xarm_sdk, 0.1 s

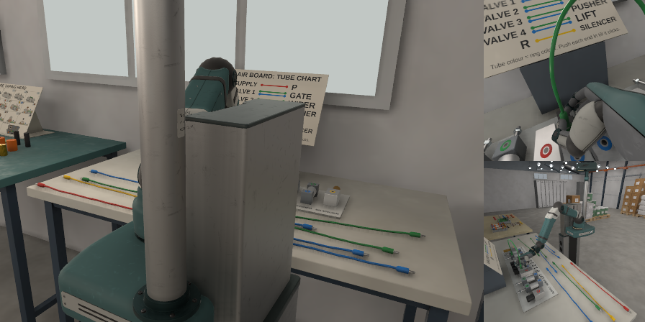R 295 -701 59, 71 -45 -54, -53 -85 1, 1, tips 19 35 105, 20 57 107, 6 45 63. Base. Camera -326 507 502, 42 -86 -29, -89 -45 4
arm.set_servo_cartesian([294.9, -700.5, 58.9, 178.8, -57.2, -31.2])
arm.set_gripper_position(9)
arm.move_thumb(19.4, 35.1, 105.0)
arm.move_index(19.8, 57.3, 106.9)
arm.move_middle(6.5, 44.8, 63.0)
base.move(0.0, 0.0, 0.0)

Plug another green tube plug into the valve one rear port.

arm.set_servo_cartesian([295.3, -699.7, 44.7, 178.8, -56.7, -31.2])
arm.set_gripper_position(4)
arm.move_thumb(19.6, 50.3, 97.3)
arm.move_index(21.8, 40.5, 95.4)
arm.move_middle(6.5, 44.8, 62.9)
